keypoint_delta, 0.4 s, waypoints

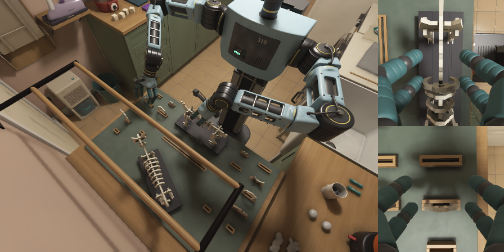R -226 708 564, -31 87 -39, -78 0 63, 63, tips 19 -40 131, 19 39 131, -19 39 131, -19 -38 131. L 53 630 410, -31 92 25, 63 0 78, 41, tips 19 28 131, 19 -28 131, -19 -30 131, -19 30 131. Base. Camera 1661, 1 87 49, 100 -1 0

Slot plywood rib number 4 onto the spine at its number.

R501522501503500496495500501t500500500i500501500m500501500r500498500 L501513501498501498498500498t500500500i500500500m500523494r500478494 B500500500
